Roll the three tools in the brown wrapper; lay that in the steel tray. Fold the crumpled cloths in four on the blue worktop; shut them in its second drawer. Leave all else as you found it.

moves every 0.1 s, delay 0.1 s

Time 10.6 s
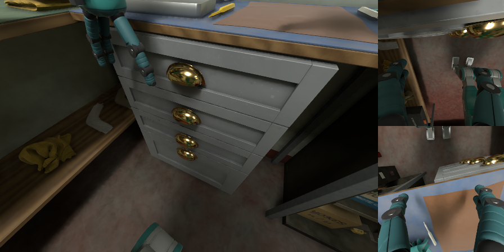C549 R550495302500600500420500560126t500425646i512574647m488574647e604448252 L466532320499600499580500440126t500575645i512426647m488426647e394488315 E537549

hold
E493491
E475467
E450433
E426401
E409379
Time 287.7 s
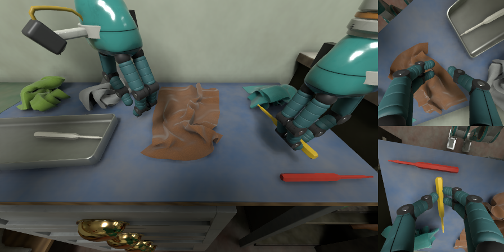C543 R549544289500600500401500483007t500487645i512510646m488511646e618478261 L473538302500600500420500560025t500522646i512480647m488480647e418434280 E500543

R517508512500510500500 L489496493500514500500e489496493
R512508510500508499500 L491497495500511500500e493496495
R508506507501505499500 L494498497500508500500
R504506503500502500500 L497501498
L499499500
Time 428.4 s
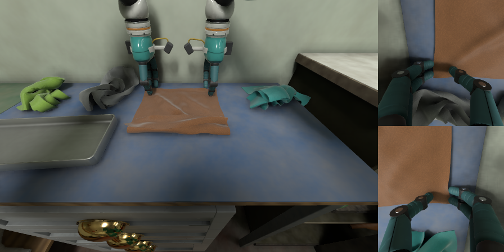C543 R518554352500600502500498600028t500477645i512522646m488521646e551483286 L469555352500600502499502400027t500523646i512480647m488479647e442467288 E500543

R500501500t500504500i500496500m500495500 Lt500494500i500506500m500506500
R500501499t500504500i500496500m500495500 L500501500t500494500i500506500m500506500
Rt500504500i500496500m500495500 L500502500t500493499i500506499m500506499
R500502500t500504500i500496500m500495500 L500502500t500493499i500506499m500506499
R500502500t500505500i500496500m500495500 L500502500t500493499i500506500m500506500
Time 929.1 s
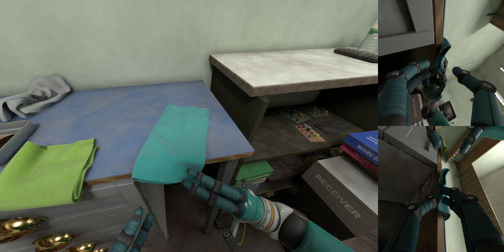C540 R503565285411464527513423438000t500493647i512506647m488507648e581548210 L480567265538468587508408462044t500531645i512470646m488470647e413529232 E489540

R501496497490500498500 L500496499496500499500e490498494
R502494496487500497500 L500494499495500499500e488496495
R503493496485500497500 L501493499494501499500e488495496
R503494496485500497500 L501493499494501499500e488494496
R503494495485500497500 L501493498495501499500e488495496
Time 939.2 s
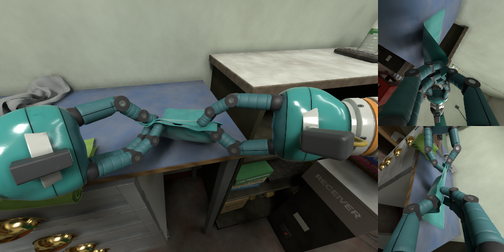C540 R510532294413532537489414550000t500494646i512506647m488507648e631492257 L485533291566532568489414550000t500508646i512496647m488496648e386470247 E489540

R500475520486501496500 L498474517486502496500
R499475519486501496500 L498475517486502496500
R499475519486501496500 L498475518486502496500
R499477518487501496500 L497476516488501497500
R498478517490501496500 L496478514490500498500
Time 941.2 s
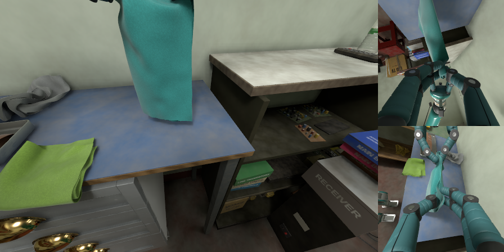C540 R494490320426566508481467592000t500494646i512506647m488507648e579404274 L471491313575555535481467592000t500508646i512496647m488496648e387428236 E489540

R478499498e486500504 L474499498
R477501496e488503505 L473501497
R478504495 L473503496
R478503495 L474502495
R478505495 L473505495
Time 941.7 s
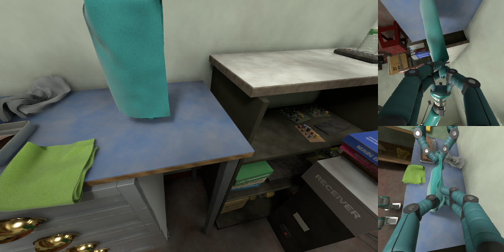C541 R482489319426567508481469593000t500494646i512506647m488507648e571404276 L458490312576555534481469593000t500508646i512496647m488496648e381429232 E489540

R483503497 L478504497
R492503498 L488503499
hold
hold
hold
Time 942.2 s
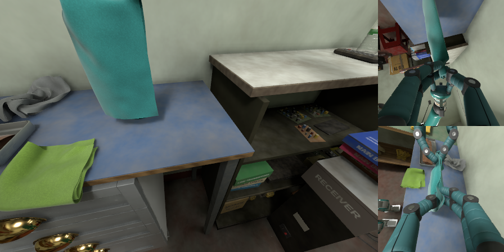C541 R476490318426567508481469593000t500494646i512506647m488507648e565405277 L452490311576555534481469593000t500508646i512496647m488496648e378431228 E489540

hold
hold
E510492
E534475
E561456
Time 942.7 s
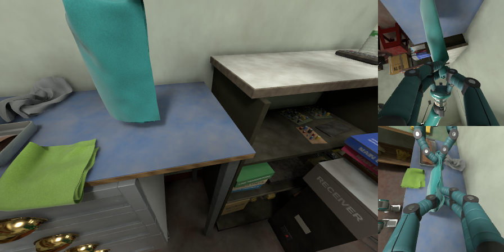C540 R476490318426567508482469593000t500494646i512506647m488507648e566405277 L453491311576555533482469593000t500508646i512496647m488496648e378431228 E490539

E576446
E568452
hold
hold
hold
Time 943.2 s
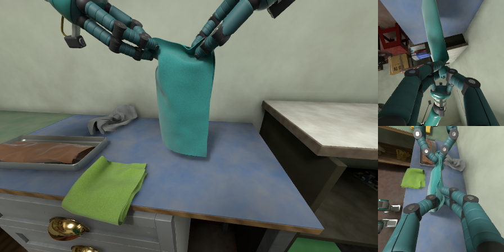C526 R509495321433567531512469594000t500494646i512506647m488507648e581410253 L485496321583555507512469594000t500508646i512496647m488496648e388436266 E508526

hold
hold
hold
hold
hold
hold
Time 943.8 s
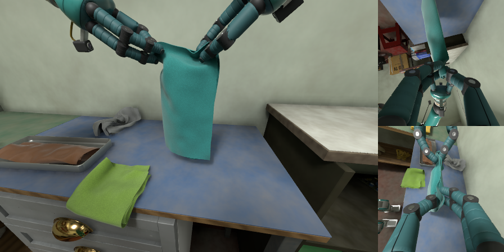C525 R511495320433567532514469594000t500494646i512506647m488507648e581411251 L487496322583555505514469594000t500508646i512496647m488496648e389437269 E509526

R498511480 L495510482
R495521461 L492520463
R494527453 L491527455
R494531454 L491531457
R495537457m500483492 L492537461
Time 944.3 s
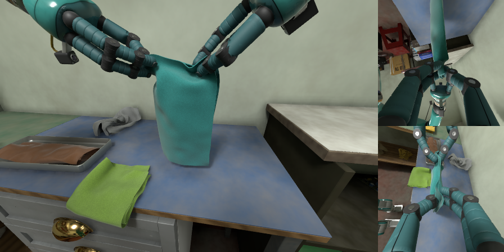C525 R509502308433567533514469594000t500494646i512506647m488507648e590414251 L485503309583555506514469594000t500508646i512496647m488496648e383439263 E509526

R496540461 L493540464
R496541466 L493542468
R496541470e520556514 L493543471
R497540474e514552512 L494542476
R498537478e510549509 L495539480
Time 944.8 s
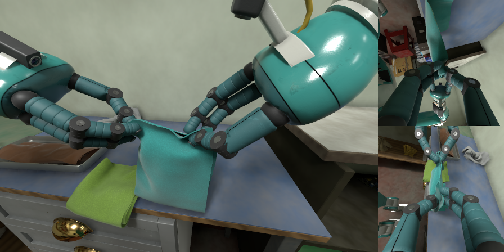C525 R506523289434567533514469594000t500494646i512506647m488507648e606441258 L482523290583555506514469594000t500508646i512496647m488496648e377449260 E509526

R499533483500500501500e507543506 L496535485
R499527487e505535503 L497529489
R500520491 L497522492
R500514494 L497515494501500501500
R500508497 L498509497
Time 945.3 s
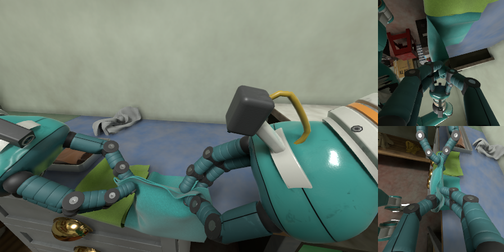C525 R505538281433567532514469594000t500494646i512506647m488507648e609461261 L480539282583555506514469594000t500508646i512496647m488496648e375461261 E509526

R501503498
hold
hold
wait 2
E500502
E500516
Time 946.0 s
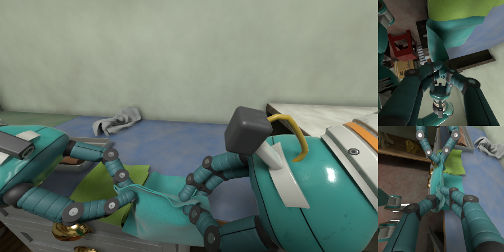C525 R505540280433567532514469594000t500494646i512506647m488507648e609464261 L480541282583556506514469594000t500508646i512496647m488496648e375462262 E509526

E500539
E500556
E500554
hold
hold
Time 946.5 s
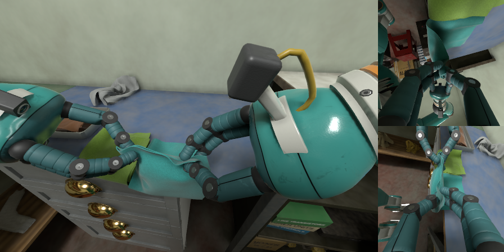C537 R500540282433567532513469594000t500494646i512506647m488507648e604463264 L475540283583556507513469594000t500508646i512496647m488496648e370462262 E509539

hold
hold
hold
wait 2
R502497506497500499500 L500498506498499502500
R503495511494501498500 L501495511495499505500
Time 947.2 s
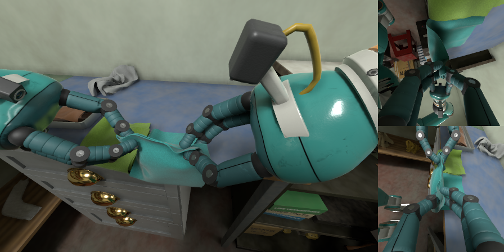C540 R501533280434568532515471594000t500494646i512506647m488507648e604455260 L476534282582557505515471594000t500508646i512496647m488496648e371455263 E509540

R503494514492501498500 L502494514494499507500
R503495514491501497500 L502495514493498509500
R503494514492501496500 L501495514493498509500
R502495514491501496500 L502495514493498509500
R503501517490501496500 L503500517493499511500
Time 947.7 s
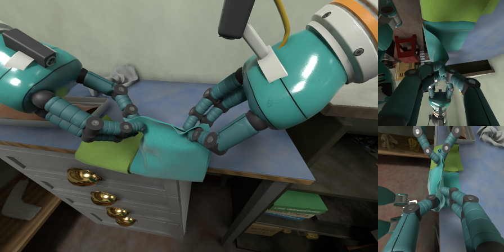C540 R502531287437574523515483597000t500494646i512506647m488507648e596441263 L477531288574567500516483597000t500508646i512496647m488496648e381441271 E509540

R504506521490501495500 L503505521493499512500
R504508523490501494500 L504508523492499512500
R504508523490501494500 L504509522493499512500
R503512520491500494500 L503512519493500512500
R503516517491500495500 L503515517493500511500
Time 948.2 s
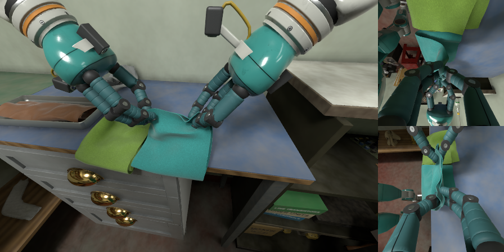C540 R504534298444582509516500599000t500494646i512505647m488507648e569423267 L479535299558581491516500599000t500508646i512496646m488496648e402429281 E509540

R503519515491500496500e468513509 L503518516493500510500
R503520514491499496500e484520510 L503518515494501510500
R503521510493499497500e492522510 L502518511495501509500
R503520507495500497500e496520508 L501518508497501507500e516513509
R502519504496500498500e498520507 L500519505497501505500e508517508
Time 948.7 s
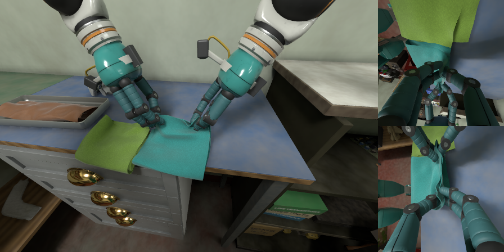C540 R505544305449586496516513598000t500494646i512505647m488507648e553429272 L481544307543588481516514598000t500508646i512496646m488496648e422430289 E509540

R501518503496499498500e498519506 L499517505498500505500e507517507
R501513502 L499511503499500503500e504510504
L499505500e501504502
Le499502501
L498502498
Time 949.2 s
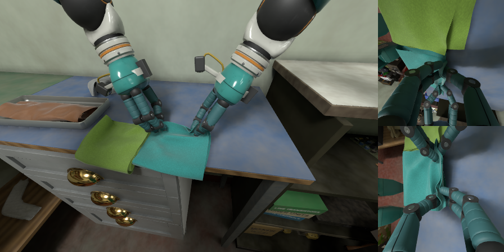C540 R505549307451587492515517597000t500494646i512505647m488507648e552436274 L481549308538590479515517597000t500508646i512496646m488496648e425436292 E509540

hold
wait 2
R501503498t500519490 L498503499t500481490i500512494m500516492
R501504498t500511493i500493496m500490495 L498504499t500488493i500505496m500509494e496505501
Rt500496498i500506499m500504498 Lt500503498i500493499m500494498e495506501
R502503499t500485499i500514500m500513499 L498503499t500513499i500484500m500484498
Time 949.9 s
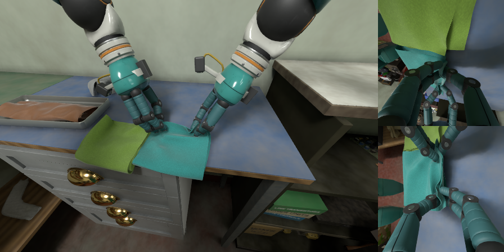C540 R505549307451587492516517597000t500494646i512506646m488507648e552437275 L481550309538590479515516597000t500508646i512495646m488495648e424437292 E509540

R502503501t500484500i500516501m500514499 L499502501t500515500i500483501m500483499e496505501
R500502502t500487501 L500501502499500500500e495506501
R499501503t500495500i500505500m500505500 L501500504t500504501i500495501m500494501e496506501
R500499504t500499500m500504501 L501499505500500500500t500501500i500499500e497505500
R501499505m500502501 L501499505m500500501e497504500
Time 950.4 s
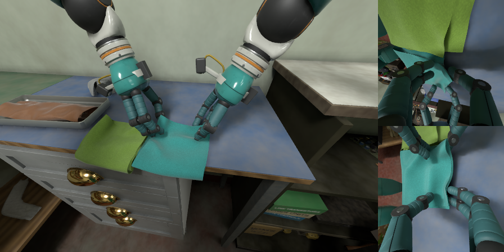C540 R505550308451587492515517597026t500478645i512521647m488520646e552437275 L481550310538590478515517597027t500522645i512479647m488479646e422439293 E509540

R501498507 L501498506m500501500e497504500
R501498506 L501497507e497504501
R501494507m500499500 L501494507e496501500
R501490505 L501490506
R501485504501500501500 L501485504
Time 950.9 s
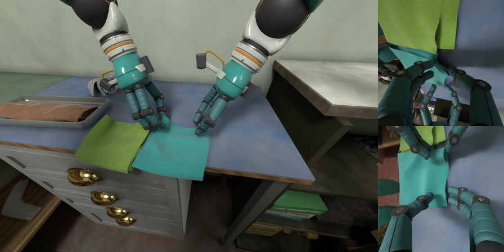C540 R506548311451587492515517597027t500478645i512521646m488522647e552438275 L482549313538590478515517597027t500522645i512479647m488479647e421441293 E509540

R501482502 L501479503
R500488500501500501500 L500478502
R500495500 L500485501e495493496
L500495500
hold
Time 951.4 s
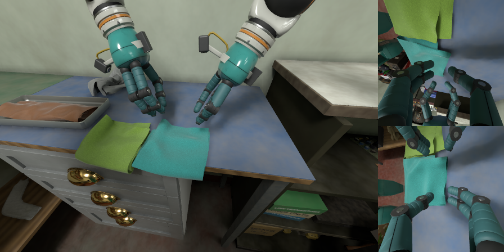C540 R506542313450586494515516598026t500478645i512521646m488521647e553433273 L482539315538590478515517597027t500522645i512479647m488479647e419436291 E509540

hold
hold
hold
L498496502502503501500t500509500i500491500m500491500
L495492504504506502500t500517500i500483500m500483500e496495498
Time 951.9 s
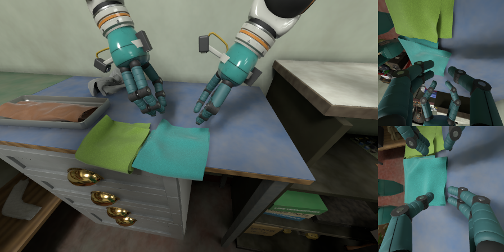C540 R506542312450586493515516598026t500478645i512521646m488521647e553433273 L482539315537590478516517597027t500523645i512478647m488479647e419436291 E509540

L491486506506509503500t500517500i500483500m500483500e493492496
L488483507508512504500e495488494
L488479509510514505500e494486492
L487480508510514505500e493489493
L485484509509513505500e493490494
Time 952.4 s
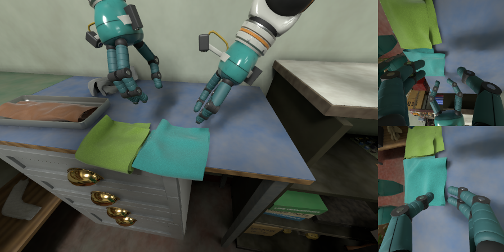C540 R506542312450586493515516598026t500478645i512521646m488521647e553433273 L475530319526595486537504593063t500541645i512461647m488461647e415430287 E509540

L484485512509514505500
L482488512509514505500
L481490513509514505500e491495494
L479494514509514505500e488500495
L478495515510513505500e488500495
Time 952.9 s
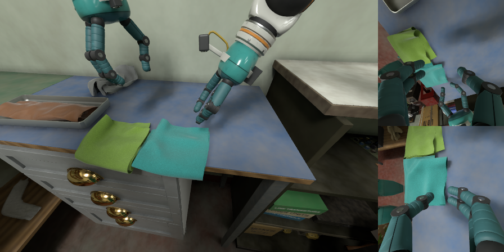C540 R506542312450586494515516598026t500478645i512521646m488521647e553433273 L465523327516599497560493580064t500541645i512460647m488460647e410426284 E509540

L478495515510513505500
L478495515509514505500e488501495
L478495515509514505500e485504495
L478496515510513505500e485503494
L478496515510514505500e488500493
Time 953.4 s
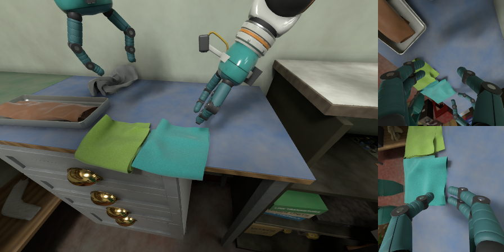C540 R506542312450586493515516598026t500478645i512521646m488521647e553433273 L454521334509599510578487562064t500541645i512460647m488460647e404426282 E509540

L478495515509514505500
L478495515509513505500
L478497515509513505500
L478495515510514505500e483504491
L477495515510514505500e480509491
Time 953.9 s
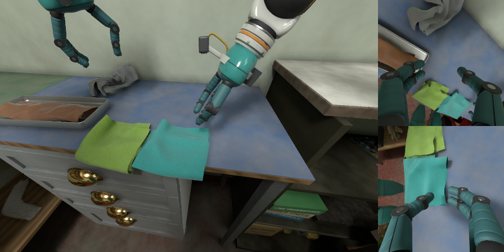C540 R506542313450586493515516598026t500478645i512521646m488521647e553433273 L441519344505596527593486534064t500541645i512460647m488460647e396428277 E509540

L477495515510514505500
L478495515509514505500
L478495515509513505500
L478496514509513504500
L482497511508510503500
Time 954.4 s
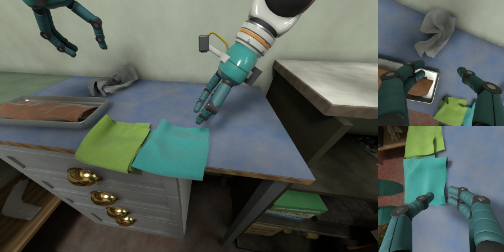C540 R506542313450586494515516598026t500478645i512521646m488521647e553433273 L429516353506590542599490507064t500541645i512460647m488460647e387431272 E509540

L488498508505507502500
L494499504502504502500
L498500501501501501500
L500500500
hold
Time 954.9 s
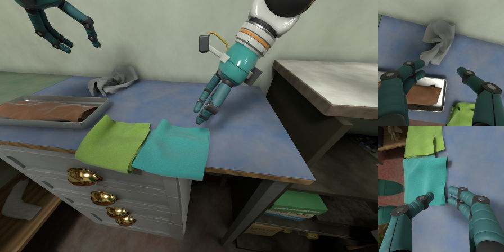C540 R506542312450586493515516598026t500478645i512521646m488521647e553433273 L426515355507588546600492500064t500541645i512460647m488460647e385432271 E509540

Lt500501500i500499500m500499500
L499503502500503500500
L497506504500506501500
L493510506499509501500i500499500m500499500
L491513507498512502500
L490514508498514502500
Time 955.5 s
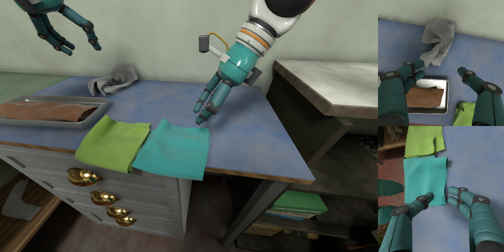C540 R506542313450586494515516598026t500478645i512521646m488521647e553433273 L425518356510589545599493492065t500542645i512460647m488460647e385434271 E509540

L491514509499514502500
L491515509499514502500
L491515508499514503500
L490514508499514503500
L490514508499514502500
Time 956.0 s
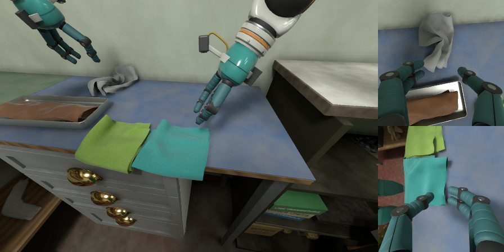C540 R506542313450586494515516598026t500478645i512521646m488521647e553433273 L420526361517590539594497467065t500542645i512459647m488459647e385442274 E509540

L491515508499514502500
L491515509499514503500
L492516508499514503500
L493518508499513502500
L495521507499509502500
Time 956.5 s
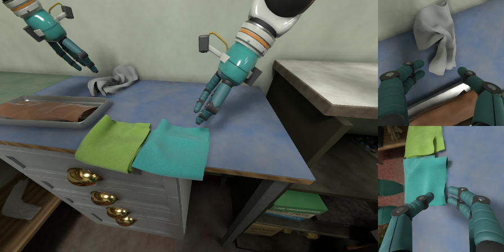C540 R506542313450586494515516598026t500478645i512521646m488521647e553433273 L415534365522592532582499443066t500542645i512459647m488459647e387452279 E509540

L497523505
L499526504
L500526504
L500522503
L500515502
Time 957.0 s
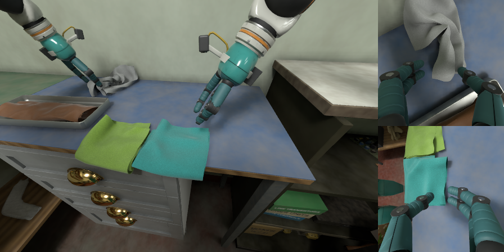C540 R506542313450586494515516598026t500478645i512521646m488521647e553433273 L414548368523593529578500437066t500542645i512459647m488459647e392464283 E509540

L500508501
hold
hold
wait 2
Lt500495500i500505500m500505500
hold
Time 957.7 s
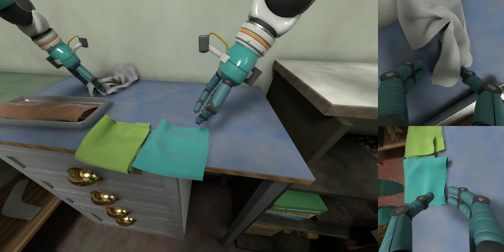C540 R506542313450586493515516598026t500478645i512521646m488521647e553433273 L414551368523593529578500437065t500542645i512459647m488459647e392465284 E509540

Lt500495500i500505500m500505500
Lt500495500i500505500m500505500
Lt500495500i500505500m500505500
Lt500495500i500505500m500505500
Lt500495500i500505500m500505500
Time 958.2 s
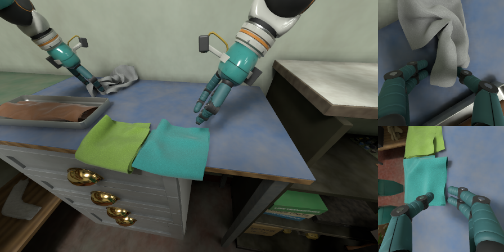C540 R506542312450586493515516598026t500478645i512521646m488521647e553433273 L414551368523593529578500437050t500534645i512467647m488467647e392465284 E509540

Lt500495500i500505500m500505500
Lt500495500i500505500m500506500
Lt500495500i500505500m500506500
Lt500495500i500505500m500506500
Lt500495500i500505500m500506500
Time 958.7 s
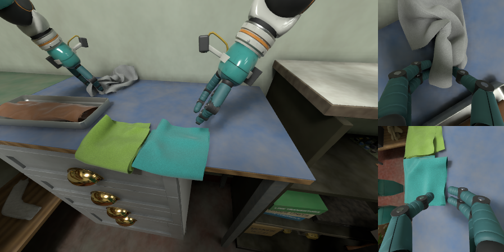C540 R506542313450586493515516598026t500478645i512521646m488521647e553433273 L414551368523593529578500437035t500527645i512474647m488475647e392465284 E509540

Lt500495500i500505500m500506500
Lt500495500i500505500m500506500
Lt500495500i500505500m500506500
Lt500495500i500505500m500506500
Lt500495500i500505500m500506500
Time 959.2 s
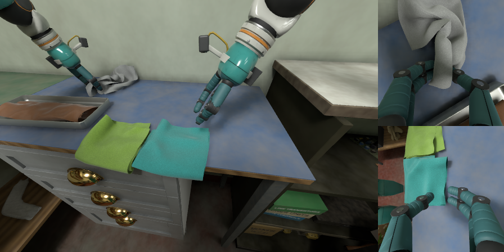C540 R506542313450586493515516598026t500478645i512521646m488521647e553433273 L414551368523593529578500437018t500518645i512482647m488485647e392465284 E509540

Lt500495500i500505500m500506500
Lt500495500i500505500m500506500
Lt500495500i500505500m500506500
Lt500494500i500506500m500506500
Lt500494499i500507499m500507499
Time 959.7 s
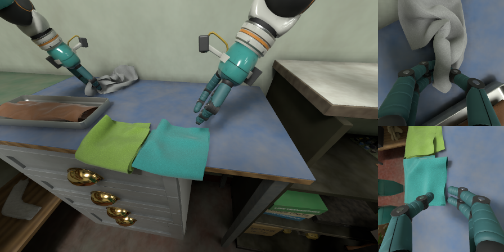C540 R506542313450586494515516598026t500478645i512521646m488521647e553433273 L414551368523593529578500437007t500514646i512487647m488492647e392465284 E509540

Lt500493499i500507499m500507499
Lt500493499i500507499m500506499
Lt500498499i500507499
Li500508499m500503499
Li500508499
Lt500488495i500507496m500508496
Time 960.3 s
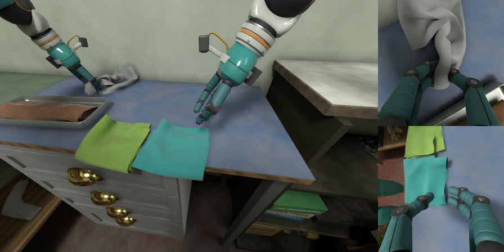C540 R506542313450586494515516598026t500478645i512521646m488521647e553433273 L414551368523593529578500437001t500512647i512493648m488496648e392465284 E509540

Lt500481491i500511493m500513493
Lt500476488i500515491m500517491
hold
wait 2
L500499501
hold
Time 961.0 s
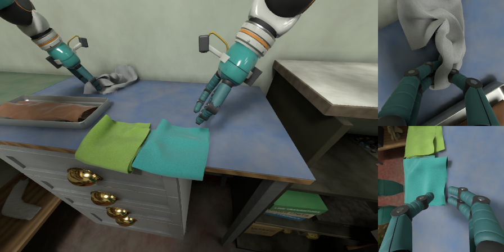C540 R506542312450586493515516598026t500478645i512521646m488521647e553433273 L414551368523593529578500437000t500511646i512495647m488496647e392465284 E509540

L501498500e502496501
Le501496501
L500498500
hold
hold
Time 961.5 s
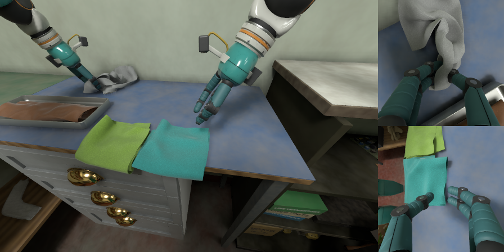C540 R506542312450586493515516598026t500478645i512521646m488521647e553433273 L414550368523593529578500437000t500510646i512496646m488496647e393464284 E509540

hold
hold
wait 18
L500501500
hold
hold
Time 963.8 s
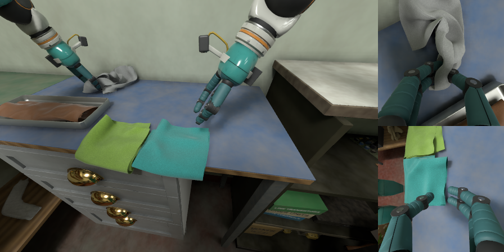C540 R506542313450586493515516598026t500478645i512521646m488521647e553433273 L414550368523593529578500437000t500510646i512496646m488496647e392464284 E509540

hold
R501499499500501501500 L501494500500500499500
R503497499501502503500 L502485499501500499500
R505494498503503504500 L503474499502500499500
R507493498504504505500 L504467499502499498500
R508492497504504506500 L504464498502499498500
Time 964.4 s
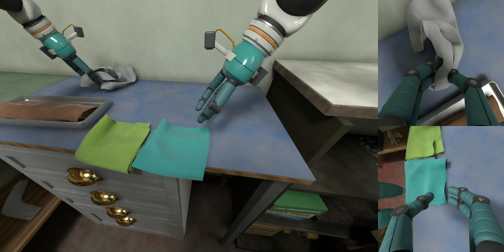C540 R508540312446584498518514597026t500478645i512521646m488521647e558432273 L415542368525592531578500437000t500510646i512496646m488496647e390460282 E509540

R507493497504504507500 L504465498503500498500
R507493498504504507500 L505465498503500498500
R507493497503503506500 L506465498502500498500e494479491
R507492497504503506500 L508464497503500497500e494479490
R507493497504504506500 L508465496504499497500
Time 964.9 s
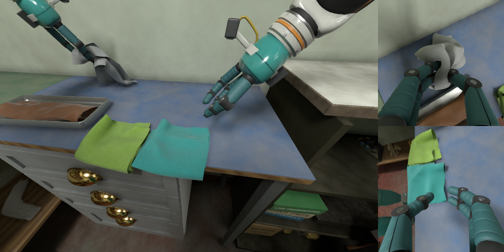C540 R511536311437577508523509597026t500478645i512521646m488521647e573431270 L418523367528589536578501438000t500510646i512496646m488496647e386449277 E509540

R507492498504504506500 L509465495504499497500
R507493497503504507500 L511467493504499497500
R507493497503504507500 L512467494504499496500
R507492497504504506500 L512466494504500496500
R507492497504504506500 L511466494505500497500
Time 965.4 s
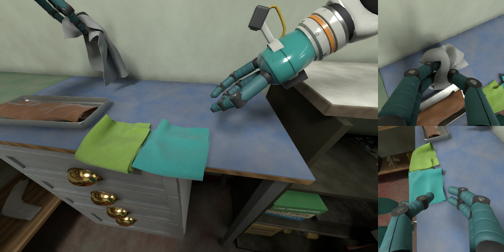C540 R515531309429568519530505595026t500478645i512521646m488521647e593436263 L424502364533584544580500439000t500510646i512496646m488496647e380439269 E509540

R507493497504504506500 L511466494505499497500
R507494497504504507500 L512467494504499496500
R508494497504504507500 L513467494504500496500
R508494496504504506500 L515469492504500497500e497489490
R508494496504504506500 L518473490504499497500e498488490
